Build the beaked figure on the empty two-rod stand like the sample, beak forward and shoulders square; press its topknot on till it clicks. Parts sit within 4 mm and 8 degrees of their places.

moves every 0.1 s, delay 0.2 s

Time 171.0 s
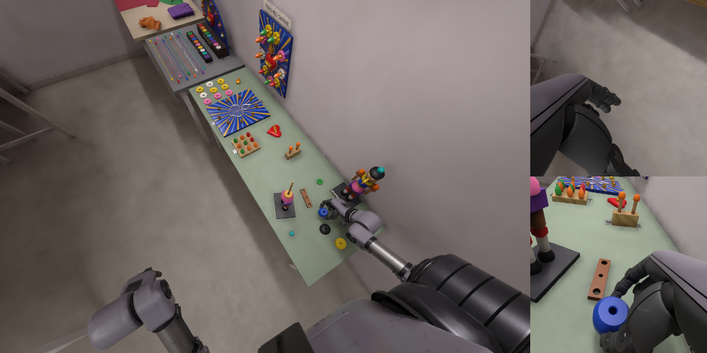C566 R574714301461592490484504599025t513517624i522569625m505544567r489540559l473538554e622628217 L416665222492590457543464417096t515512623i526395624m505394625r484394622l460398603e470651168 E472566

R490477495499481500500
R490477496499481501500
R490477496499482501500m500501499r500501499l500501499
R489477495500482500500
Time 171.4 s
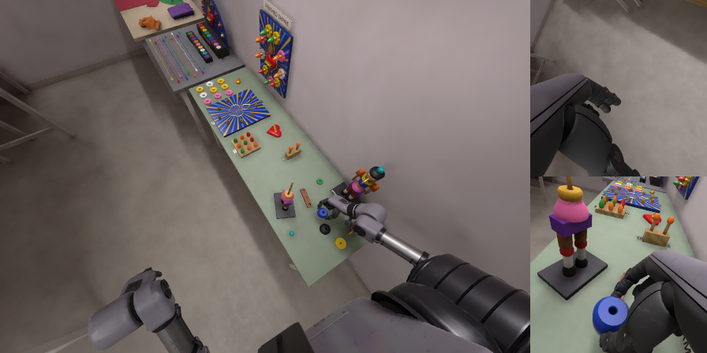C566 R569704298466592480457504590025t514516624i522569625m505544564r488541557l473539552e632619225 L416665222492590457543464417096t515512623i526395624m505394625r484394622l460398603e470651168 E472566

R489477495500482500500
R489477496499482500500
R489477497499481500500
R489478497500482500500
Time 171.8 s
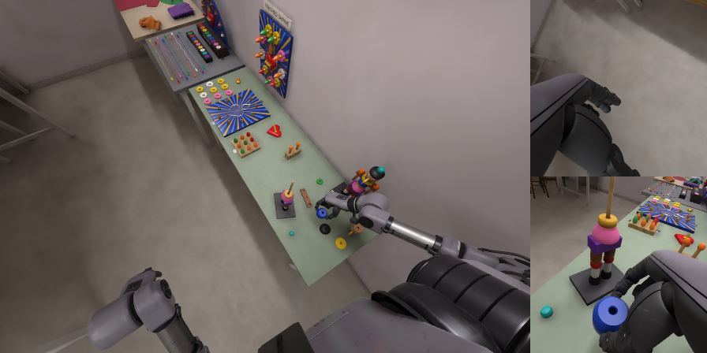C566 R565694295473592471434504575025t514516624i522569625m505545563r488542556l472540551e640609237 L416665222492590457543464417096t515512623i526395624m505394625r484394622l460398603e470651168 E472566

R488477497500482501500
R489476497499481501500
R489476498499481500500
R488477499500482500500
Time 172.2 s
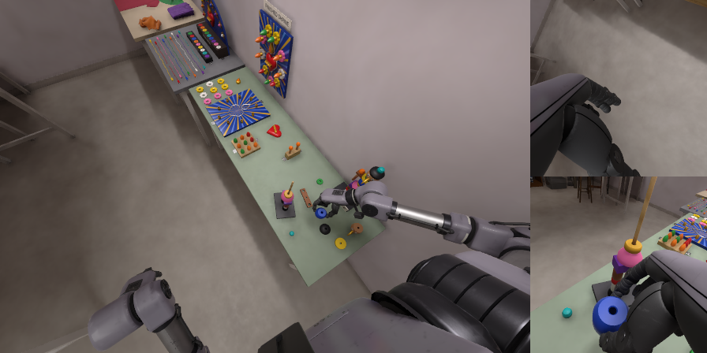C566 R560684294482592464416504554025t514516624i522569625m505545563r488542556l472540551e643599252 L416665222492590457543464417096t515512623i526395624m505394625r484394622l460398603e470651168 E472566

R487477499500482500500
R488477500500482500500
R487476501499483500500
R486473503499484500500
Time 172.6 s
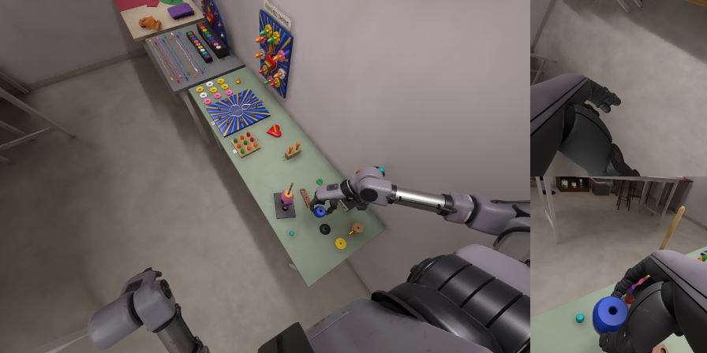C566 R555674293493592461404504528025t514516624i522569625m505545563r488542556l472540551e642593264 L416665222492590457543464417096t515512623i526395624m505394625r484394622l460398603e470651168 E472566

R482466504500491500500
R479457506500497500500
R478454507t505519497r500501500
R476455509
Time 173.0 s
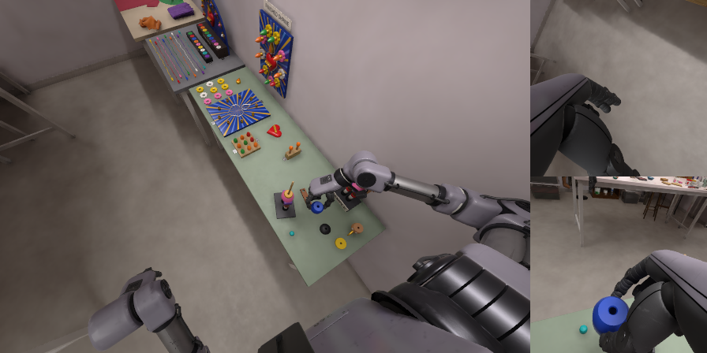C566 R548660294500592460401505510025t514516624i522569625m505545563r488542556l472540551e639599267 L416665222492590457543464417096t515512623i526395624m505394625r484394622l460398603e470651168 E472566

R474462516
R473472524
R472485533
R473497538
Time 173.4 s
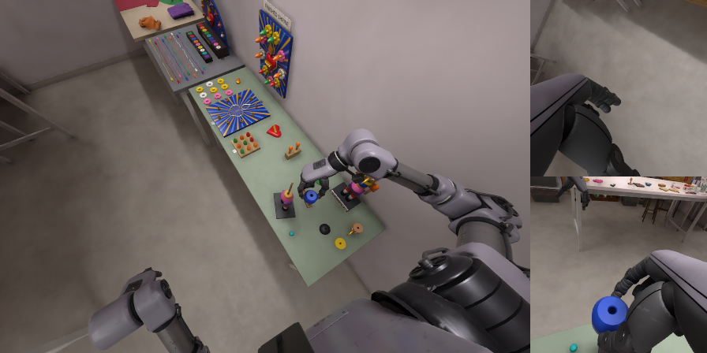C566 R538642300500592460401505510026t516516624i522569625m505545563r488543556l472540551e632607273 L416665222492590457543464417096t515512623i526395624m505394625r484394622l460398603e470651168 E472566

R480507529
R487511519t502519496i499482495
R494509509
R498504503
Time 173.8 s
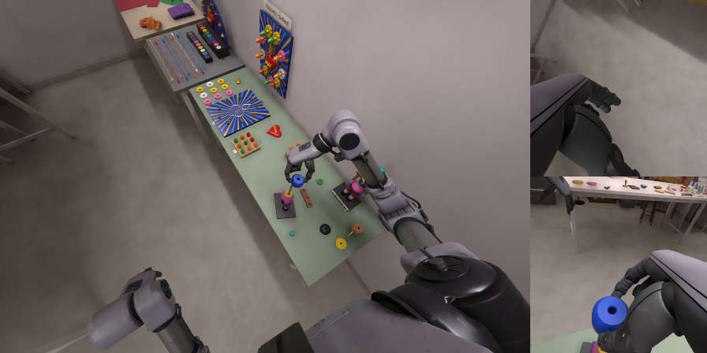C566 R528641313500591460401504510026t516516624i522569625m505545563r488543556l472540551e602632278 L416664222492590457543464417096t515512623i526395624m505394625r484394622l460398603e470651168 E472566

hold
hold
R499501500
R498502500
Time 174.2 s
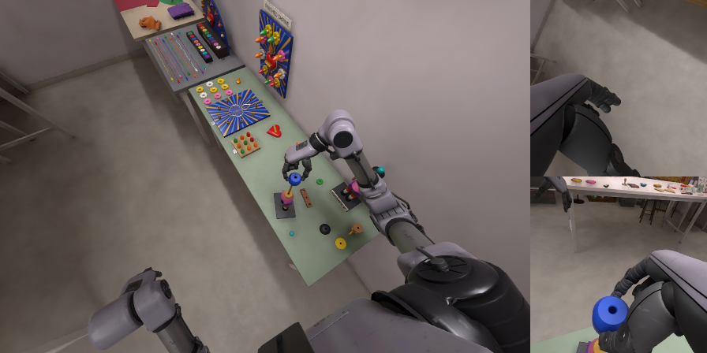C566 R527643315500592460401505510025t515517624i522569626m505545563r488543556l472540551e597635278 L416665222492590457543464417096t515512623i526395624m505394625r484394622l460398603e470651168 E472566

R498503501
R498503501
R499504500
R500505500
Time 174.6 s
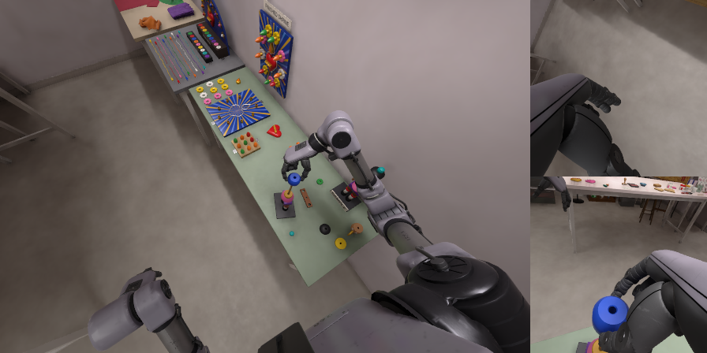C566 R526644315500592460401505510025t515517624i522569626m505545563r488543556l472540551e595636277 L416665222492590457543464417096t515512623i526395624m505394625r484394622l460398603e470651168 E472566

R500507500
R500509500
R500514499
R500519500
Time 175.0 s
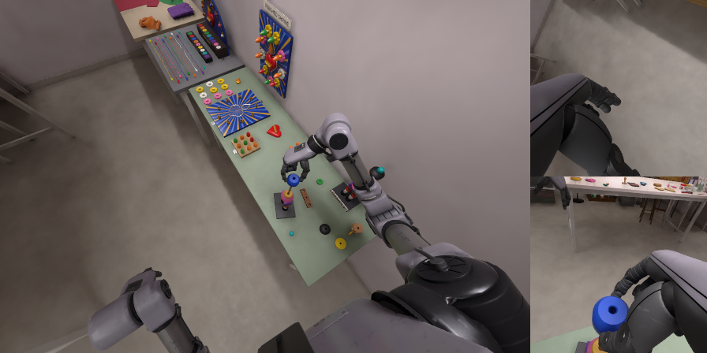C566 R526647315500592460401505510025t515517624i522569626m505545563r488543556l472540551e594637276 L416665222492590457543464417096t515512623i526395624m505394625r484394622l460398603e470651168 E472566

R500526500
R500531500
R500534500
R500534500
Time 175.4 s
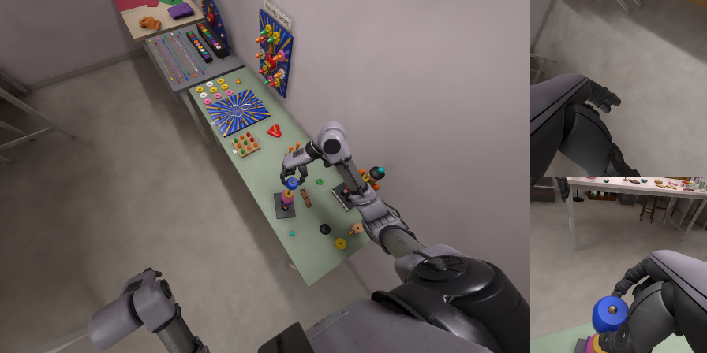C566 R526656315500591459401505510025t515517624i522569626m505545563r488543556l472540551e592640272 L416665222492590457543464417096t515512623i526395624m505394625r484394622l460398603e470651168 E472566

R500533500
R500532500
R500528500
R500521500
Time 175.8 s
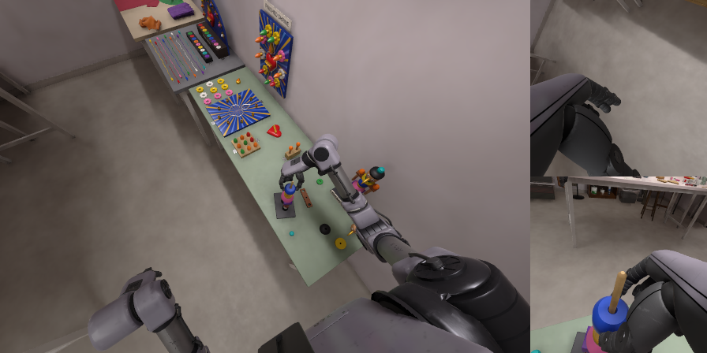C566 R526671315500591459401505510025t515517624i522569626m505545563r488543556l472540551e588644266 L416665222492590457543464417096t515512623i526395624m505394625r484394622l460398603e470651168 E472566

R500511500
hold
hold
hold
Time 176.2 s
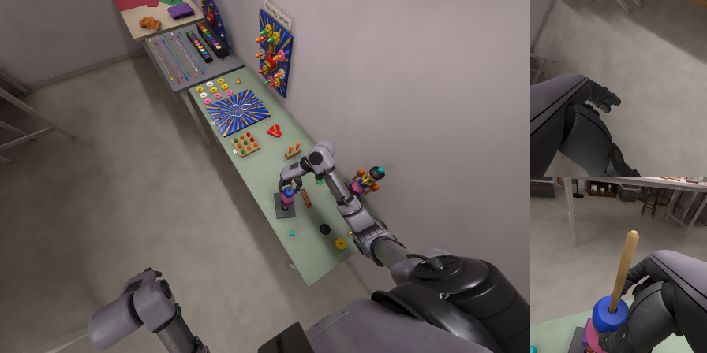C566 R526679315500591460401505510025t515517624i522569626m505545563r488543556l472540551e585646263 L416665222492590457543464417096t515512623i526395624m505394625r484394622l460398603e470651168 E472566

R500500501t501510499i499491498
R500501501t499500500i500499500
Rt500499500i500501500
hold
Rt501500500i500501500
R500499502500500501500t500499500i500501500
R500493508t500495500i500505500m500500501
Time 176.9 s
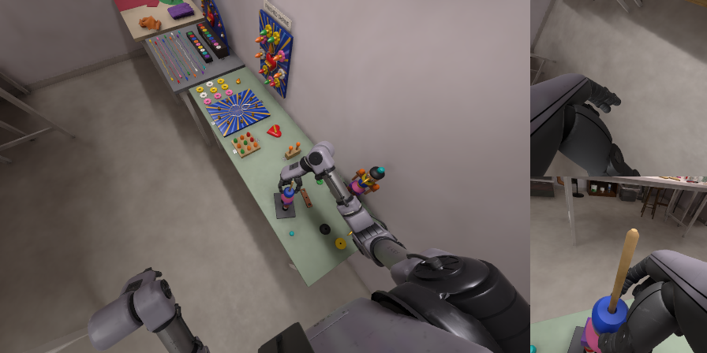C566 R526679315500592460401505510028t515515624i523571626m505545563r488543556l472540551e585646263 L416665222492590457543464417096t515512623i526395624m505394625r484394622l460398603e470651168 E472566

R501487515t500492500i501510500m500499505r500498504l500499504
R508484520i501510500m500498507r500499505
R518487519t500497500m500499507r500499505l500499505
R530493513t500501500m500500506r500499505l500499504
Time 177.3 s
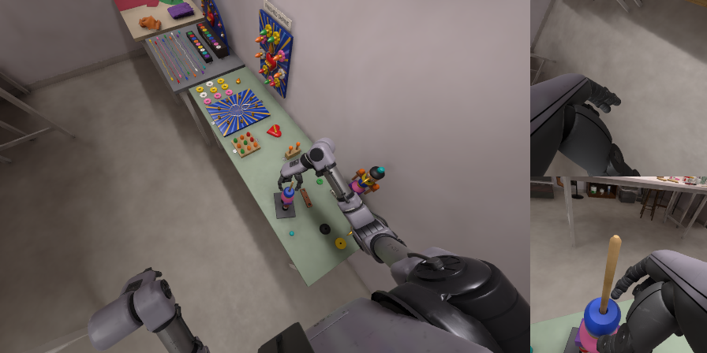C566 R526676318499592460401504510035t515510624i523576626m505544564r488543557l472540552e585645266 L416665222492590457543464417096t515512623i526395624m505394625r484394622l460398603e470651168 E472566

R538501507t500503500r500499504l500499504
R540516502m500500503r500499504
R537531501500499500500r500499502
R528542501501496500500
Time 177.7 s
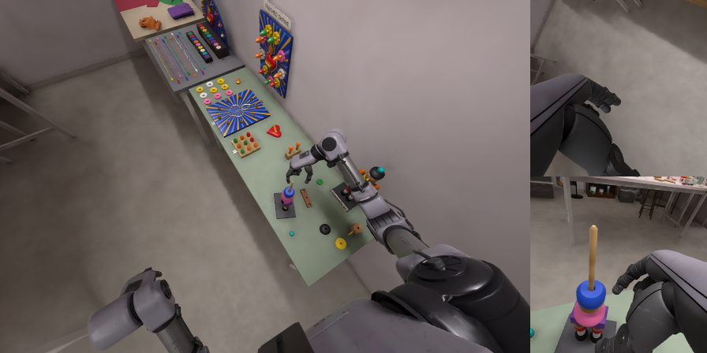C566 R538673325499592460401504510040t515509624i524583626m505543573r489541564l473538558e598638272 L416665222492590457543464417096t515512623i526395624m505394625r484394622l460398603e470651168 E472566

R523548501502492499500
R518550500502490499500
R516551501502490500500
R514550501502490500500
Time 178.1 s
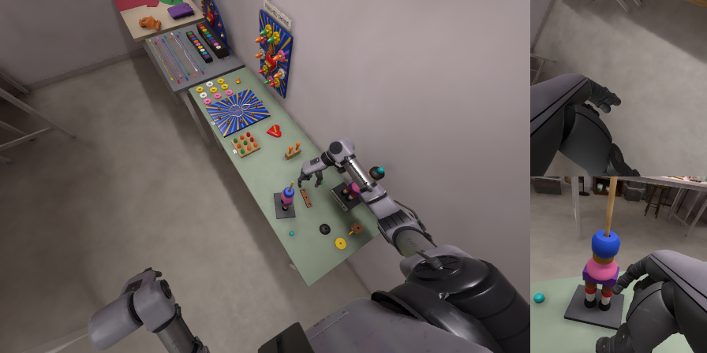C566 R552690325502592461400504504038t515510624i524583626m505543574r489540566l473538559e601637270 L416665222492590457543464417096t515512623i526395624m505394625r484394622l460398603e470651168 E472566

R512546501502491499500
R509537500502493499500
R506527500501494499500
R504515500
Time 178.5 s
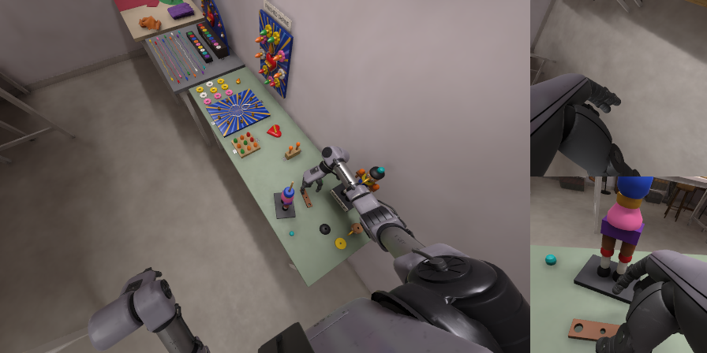C566 R558712326507593463401504490038t515510624i524583626m505543574r489540566l473538559e589640275 L416665222492590457543464417096t515512623i526395624m505394625r484394622l460398603e470651168 E472566

hold
hold
R500500500501500500500
hold
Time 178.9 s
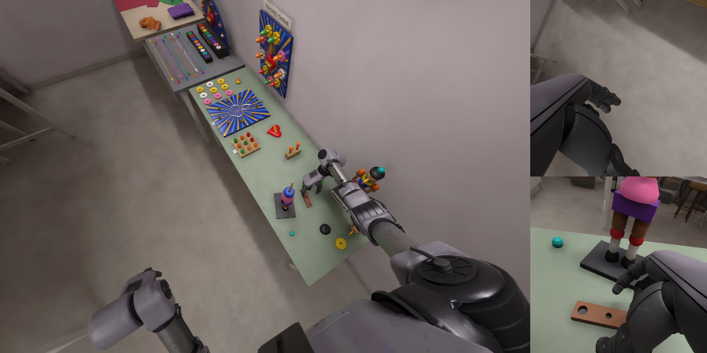C566 R560719326510593464401504484038t515510624i524583626m505543574r489540566l473538559e583639278 L416665222492590457543464417096t515512623i526395624m505394625r484394622l460398603e470651168 E472566

hold
R495503498i500499500
R491507497t500504500i500496500
R492510497
